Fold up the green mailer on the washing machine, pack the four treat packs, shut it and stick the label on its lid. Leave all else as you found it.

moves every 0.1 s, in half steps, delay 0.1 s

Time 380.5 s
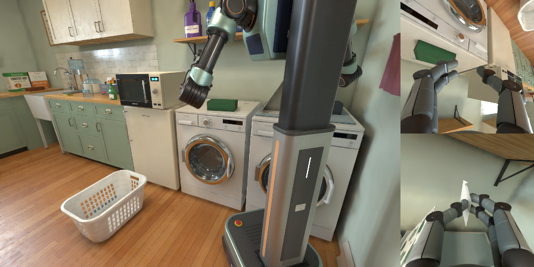C520 R683477602560508580577468445000t500495644i512511646m488505646e689516503 L502533541494574567402507483034t500526645i512475646m488475647e493523430

B502505502
B504515506
B507526510
B509535514
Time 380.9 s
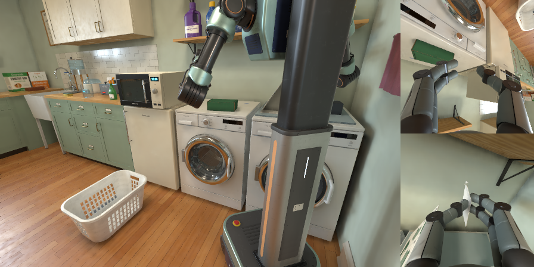C520 R679478604559508581578469446000t500495644i512511647m488505647e686516504 L498533540492574567402506482034t500526645i512475646m488475647e491523430

B511543518
B513551522
B515557524
B516562525
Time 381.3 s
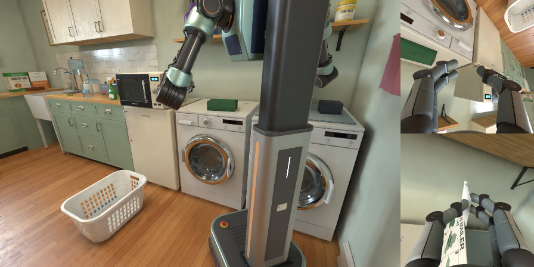C520 R648478609554508584581468451000t500495644i512511647m488505647e664516509 L471533535489574566403506477034t500526645i512475646m488475647e473523424

B516563526
B516564527
B516564527
B516561525
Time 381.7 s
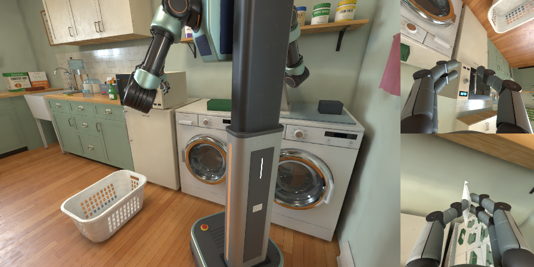C520 R605478613547508588585468457000t500495644i512511647m488505647e630516515 L435533525484574565405507469034t500526645i512475646m488475647e447523415

B515559525
B513553522
B511544518
B510536515
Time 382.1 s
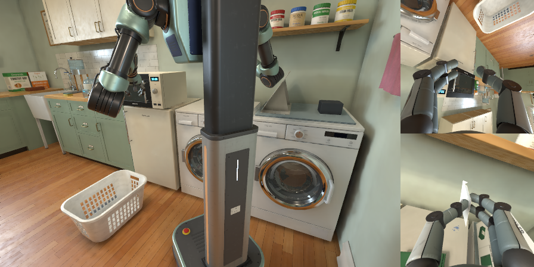C520 R567477613541508591587468463000t500495644i512511647m488505647e599516517 L404534513480574564408507462034t500526645i512475646m488475647e423523405

B508527512
B505517508
hold
hold
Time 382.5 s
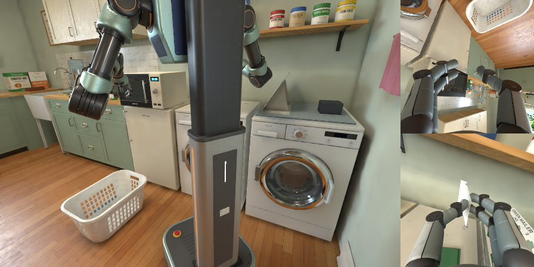C520 R551477613538508592588468466000t500495644i512511647m488505647e584516518 L391533508477574564409507460034t500526645i512475646m488475647e412523399

hold
hold
hold
hold
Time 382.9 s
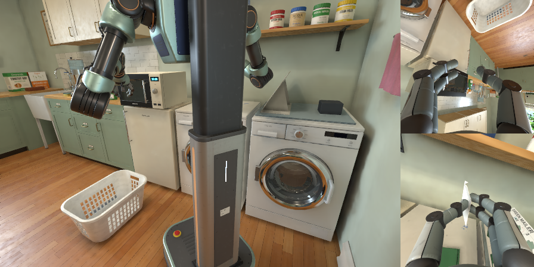C520 R554478613538508592589468466000t500495644i512511647m488505647e583516518 L393533508477574563409506460034t500526645i512475646m488475647e412523399

hold
hold
hold
R499536496492494478500
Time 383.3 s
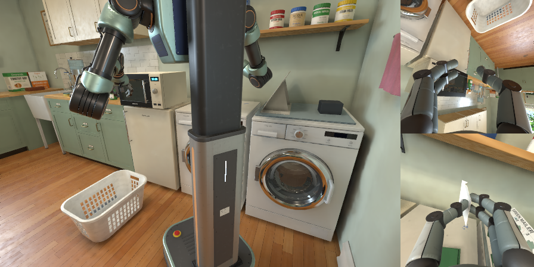C520 R552477613538508592589468466000t500495644i512511647m488505647e583516518 L392533508477574563409507459034t500526645i512475646m488475647e412523399

R492574493485490457500
R491592491484488448500
R491590491484486448500
R490590492482486446500
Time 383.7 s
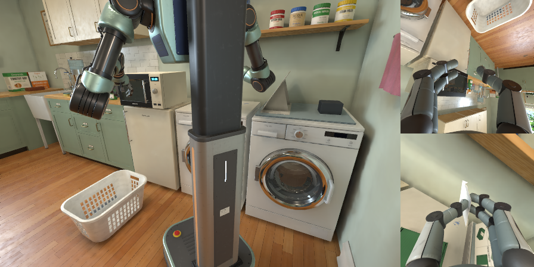C520 R551493612533506594576440477000t500495644i512511647m488505647e584520508 L392533508477574563409507459034t500526645i512475646m488475647e412523399

R490594492482488446500
R490592492484488448500
R490592492482486448500
R490588492482486448500
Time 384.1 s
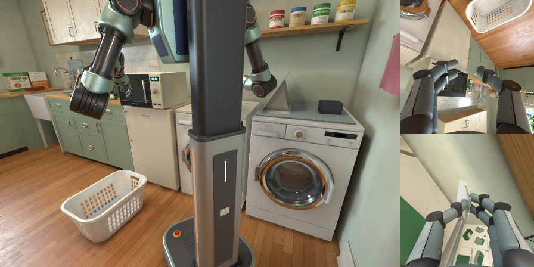C520 R548514611527507596546412493000t500495644i512511647m488505647e581525495 L392533508477574563409507459034t500526645i512475646m488475647e412523399

R490590492482488448500
R490590492482488448500
R492582493484488453500
R494576494485488455500
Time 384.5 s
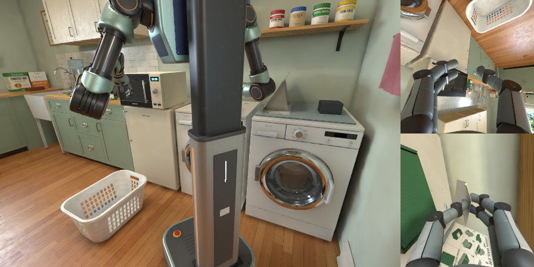C520 R546534610521510597508401509000t500495644i512511647m488505647e577528487 L392533508477574563409507459034t500526645i512475646m488475647e412523399

R494568494486490460500
R496542494491494476500
hold
hold
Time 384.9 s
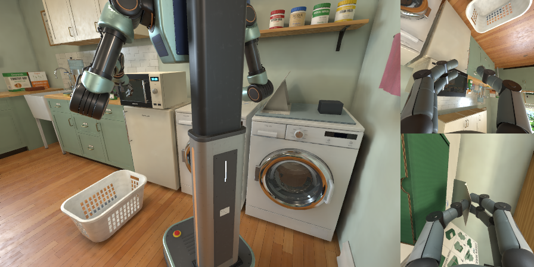C520 R544546609518513597484403516000t500495644i512511647m488505647e573530484 L392533508477574563409507459034t500526645i512475646m488475647e412523399

hold
hold
hold
R504498501
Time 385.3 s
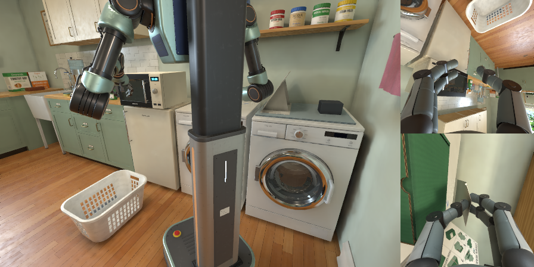C520 R544546609518513597484403516000t500495644i512511647m488505647e573530484 L392533508477574563409507459034t500526645i512475646m488475647e412523399

hold
hold
hold
R498516499500502500500t500510495i500493497m500492497
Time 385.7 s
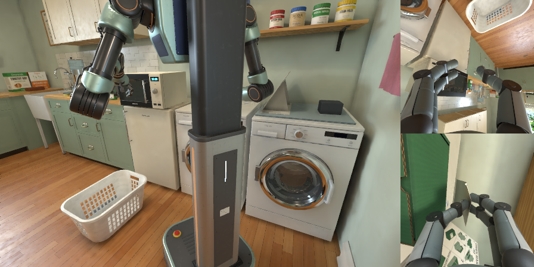C520 R545546609518513597484403516000t500495644i512511647m488505647e574529484 L392533508477574563409507459034t500526645i512475646m488475647e412523399

R494534500500504500500t500514492i500490496m500489495
R494532498
R498524499i500489496m500488495
R501520498
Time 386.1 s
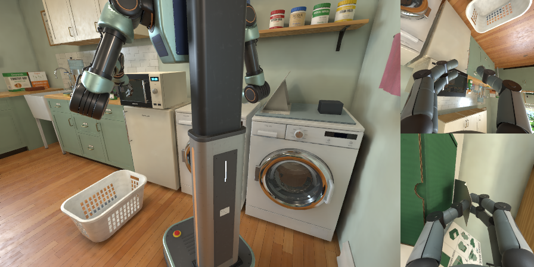C520 R544552610520513597484403517000t500496643i512510646m488505647e570531484 L392533508477574563409507459034t500526645i512475646m488475647e412523399

R501520496
R501516496493500502500i500490496
R499512496485500506500
R499508496480500508500
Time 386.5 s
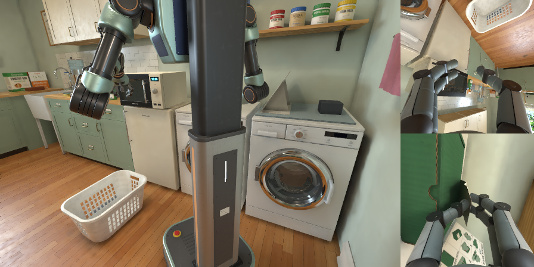C520 R544556609520517597486403520000t500496643i512510646m488505647e568531484 L392533508477574563409507460034t500526645i512475646m488475647e412523399

R502508494478500508500
R501504496474500508500
R501502498469500511500
R502502501468500513500
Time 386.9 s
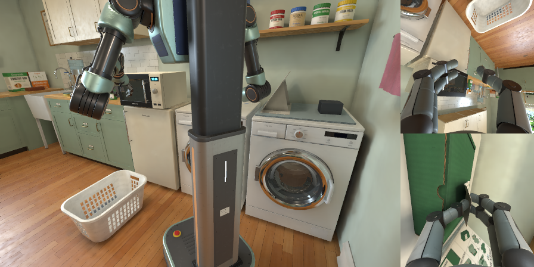C520 R543559609518535592492408537000t500496643i512510646m488505647e571530486 L392533508477574563409507459034t500526645i512475646m488475647e412523399

R502500501469500511500t500510495i500492497m500491496
R500496500476500509500t500504498i500497499m500497499
R497492501483502507500t500499500i500501500m500501500
R497490501487504506500t500498500i500502500m500502500
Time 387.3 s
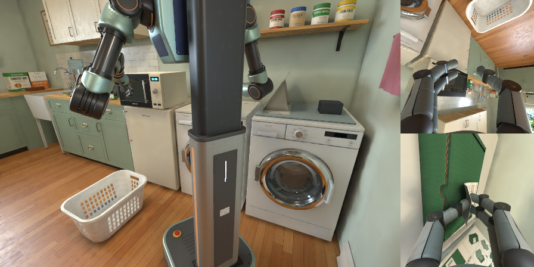C520 R543559609515554583498416555000t500495644i512510647m488506647e576528492 L392533508477574563409507459034t500526645i512475646m488475647e412523399

R499490504485504508500t500500499i500500499m500500499
R501492509468508513500t500499500i500501500m500501500
R504492514451512520500t500493500i500506500m500508500
R506494515442514523500t500481501i500515500m500519499
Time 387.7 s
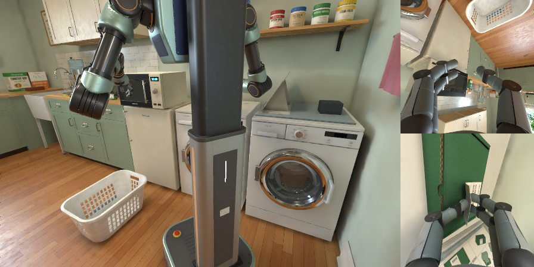C520 R543558610514570570508429570000t500494643i512512646m488507647e577526500 L392533508477574564409507460034t500526645i512475646m488475647e412523399

R506496513440516522500t500477501i500512500m500516500
R506500508439516520500t500479501i500507500
R504504506439514518500t500486500
R503506503442512516500t500492501
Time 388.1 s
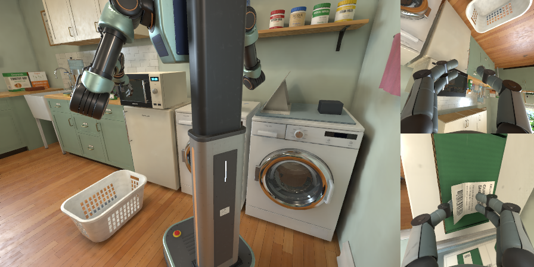C520 R544559612507595530526469592036t500470645i512523646m488523647e575518521 L392533508477574563409507459034t500526645i512475646m488475647e412523399

R503508503444510515500t500497501
R503510505451508513500t500500501
R503510505463504511500t500498500m500499500
R501508498478500508500t500503499i500497499m500496499
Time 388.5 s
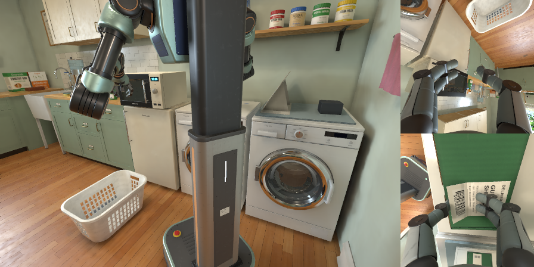C520 R545561613497600492533509594040t500466645i512523646m488523647e564509538 L392533508477574563409507459034t500526645i512475646m488475647e412523399

R499504491492500504500t500507499i500494499m500494499
R498502487i500497499m500497499
R499500489t500503500i500503500m500503500
R501500492t500496501i500512501m500513501
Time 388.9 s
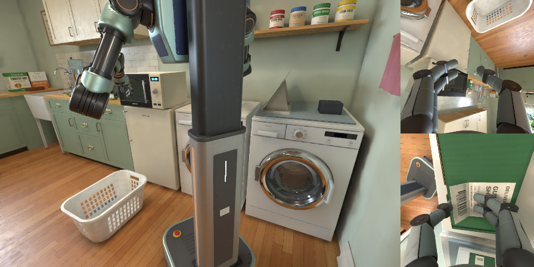C520 R544562612494599485533516593030t500472645i512519645m488519645e561506542 L392533508477574563409507459034t500526645i512475646m488475647e412523399

R499498491503500499500t500500501i500508501m500508501
R499498491505500497500t500490501i500516502m500517502
R499500489505500497500t500496501i500509502m500510502
R499502491504500499500t500490500i500517501m500518501
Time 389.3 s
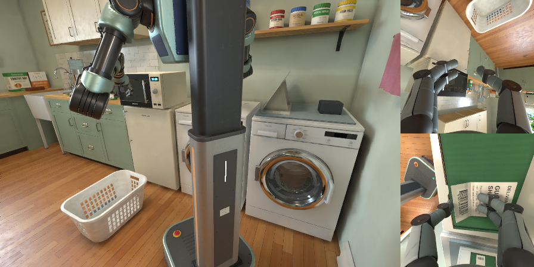C520 R544561611496599488533513594044t500468646i512529646m488529646e562507540 L392533508477574563409507459034t500526645i512475646m488475647e412523399

R498504493504500499500i500516500m500517500
R499502496i500515499m500516499
Ri500511499
Ri500507500
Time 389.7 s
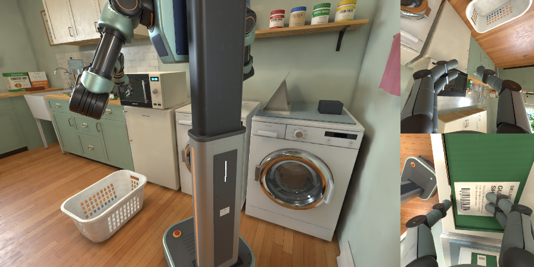C520 R543561609496599491533510594065t500461646i512543646m488543646e564509538 L392533508477574564409507459034t500526645i512475646m488475647e412523399

Ri500503500m500504500
Ri500501501m500501501
R502498501i500500501m500499501
R502490501i500498501m500498501
R502484501i500497501m500497501
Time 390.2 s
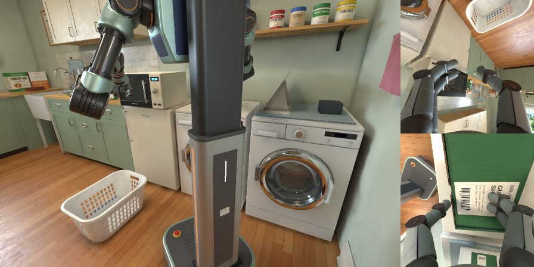C520 R543561609496599490533510594067t500460646i512545647m488545646e564509538 L392533508477574563409507459034t500526645i512475646m488475647e412523399

R503478499t500495500i500499500m500499500
R508484515508502496500t500494500i500502500m500501500
R515498539517506493500i500502500
R513510536516504495500t500497500
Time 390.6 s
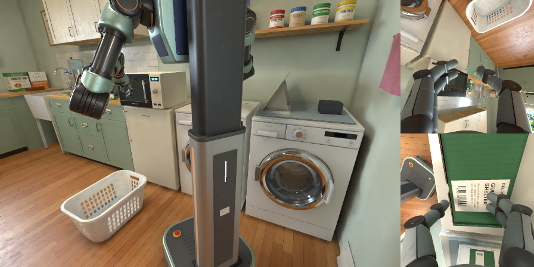C520 R545558613498600494534506594071t500456646i512544647m488544647e564509539 L392533508477574563409507459034t500526645i512475646m488475647e412523399

R508514515509502497500
R502516501
R499516497
R499510497
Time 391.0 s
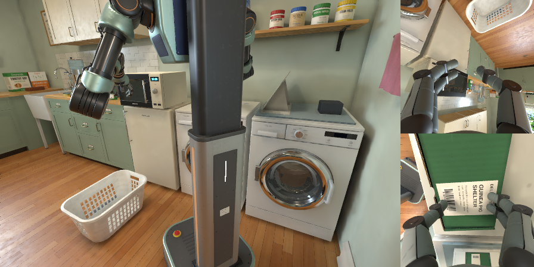C520 R546562616500600500536500593073t500454646i512545647m488545647e563509539 L392533508477574563409507459034t500526645i512475646m488475647e412523399

R499506496
hold
hold
Rt500502500i500499500m500498500
Rt500503500i500498500
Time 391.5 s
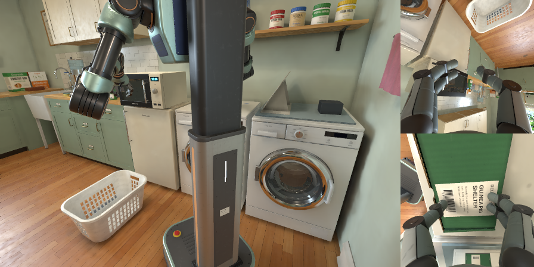C520 R546562616500600501536499593073t500454646i512545647m488545646e563509538 L392533508477574564409507460034t500526645i512475646m488475647e412523399

Rt500509500i500493500m500493500
Rt500515498i500488499m500488499
Rt500514498i500487499m500487499
Rt500497500i500499500m500499500
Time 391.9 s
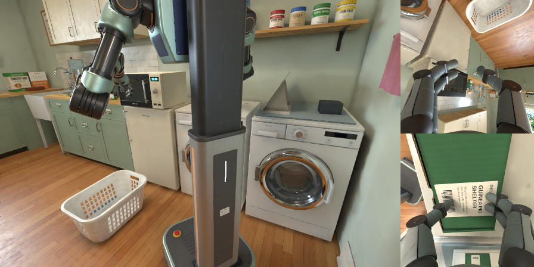C520 R546562617500600501536499593056t500465645i512539646m488538646e563509538 L392533508477574563409507459034t500526645i512475646m488475647e412523399

Ri500503501m500504501
Ri500505501m500506501
Ri500505501m500506501
Ri500505501
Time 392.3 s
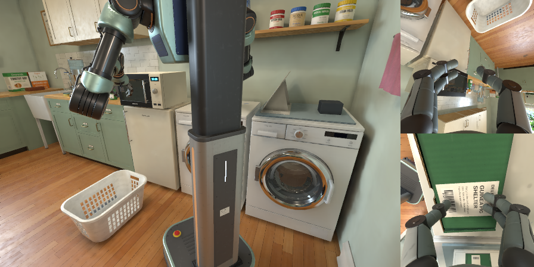C520 R546562616500600501536499593060t500460645i512537646m488537646e563509538 L392533508477574564409507459034t500526645i512475646m488475647e412523399

Rt500502500i500502501m500502501
Rt500503500i500498500m500498500
Rt500507500i500495500m500494500
Rt500514498i500489499m500489499
Rt500521495i500483497m500483497
Rt500498500i500500501m500500501
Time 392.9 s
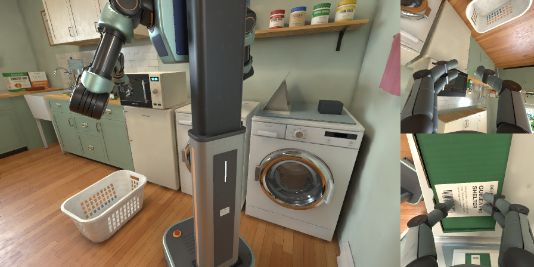C520 R546562617500600501536499593051t500467645i512535646m488535646e563509538 L392533508477574563409507459034t500526645i512475646m488475647e412523399

Rt500491502
Ri500511502m500510502
Ri500510502m500510502
Ri500508501m500508501
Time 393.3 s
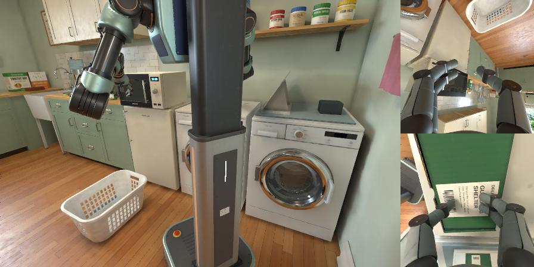C520 R546562616500600501536499593047t500466645i512531646m488531646e563509538 L392533508477574564409507459034t500526645i512475646m488475647e412523399

Rt500502500i500503501m500504501
Rt500504499i500498500m500498500
Rt500508498i500494499m500494499
Rt500513497i500489498m500488498
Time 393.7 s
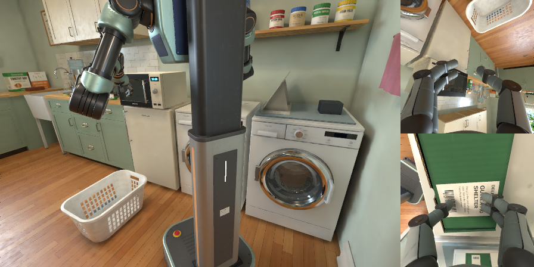C520 R546562616500600501536499593049t500467645i512533647m488533646e563509538 L392533508477574564409507460034t500526645i512475646m488475647e412523399

Rt500520494i500482496m500482496
Rt500517495i500484497m500484497
Rt500491503i500506502m500506502
hold
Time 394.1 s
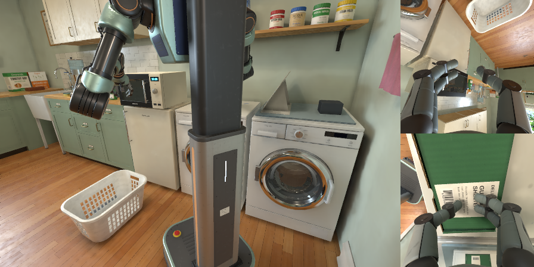C520 R546563616500600500536500593015t500485640i512518643m488518643e563509538 L392533508477574563409507459034t500526645i512475646m488475647e412523399

R501498498t500488505i500511504m500510504
Ri500507502m500507502
Ri500502501m500502501
Rt500507498i500496499m500496499
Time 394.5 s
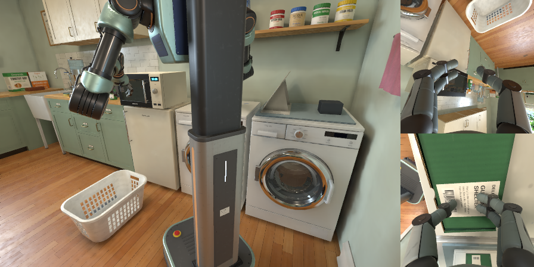C520 R546562616500600501536499593035t500472646i512525646m488525646e563509538 L392533508477574564409507460034t500526645i512475646m488475647e412523399

Rt500513496i500491498m500491498
Rt500515495i500489498m500489498
Rt500497501i500502501m500502501
Rt500494503i500504502m500504502
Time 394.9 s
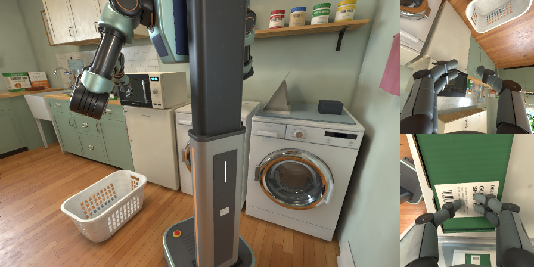C520 R546563617500600501536499593017t500483642i512518644m488518644e563509539 L392533508477574563409507459034t500526645i512475646m488475647e412523399

Ri500505503
Rm500505502
Ri500504502m500504502
Ri500504502m500504502
